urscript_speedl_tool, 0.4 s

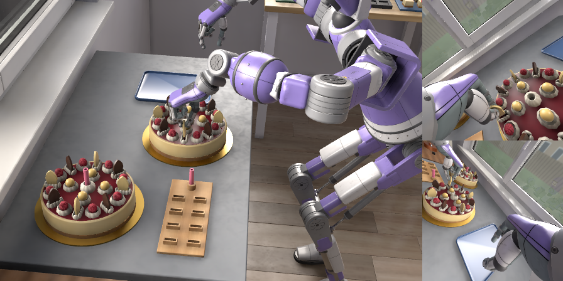R 33 784 1599, 0 100 0, -90 0 -44, 25, tips 15 19 125, 15 75 126, 6 43 74, -10 40 66. L -42 841 1223, 0 100 0, 100 0 -3, 0, tips 15 -37 124, 17 -53 126, 7 -44 67, -10 -42 60. Base. Camera 1756, 2 59 81, 100 -4 0

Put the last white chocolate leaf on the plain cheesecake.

speedl(in_tool([0.000, 0.000, 0.000, 0.00, 0.00, 0.00]), a=5) # right
rq_move(190) # right
set_thumb([0.000, 0.000, 0.000]) # right
set_index([0.000, 0.000, 0.000]) # right
set_middle([0.000, 0.000, 0.000]) # right
set_ring([0.000, 0.000, 0.000]) # right
speedl(in_tool([0.000, 0.001, 0.023, 0.00, 0.00, 0.00]), a=5) # left
rq_move(255) # left
set_thumb([0.000, 0.000, 0.000]) # left
set_index([0.000, 0.000, 0.000]) # left
set_middle([0.000, 0.000, 0.000]) # left
set_ring([0.000, 0.000, 0.000]) # left
set_base([0.000, 0.000, 0.000])
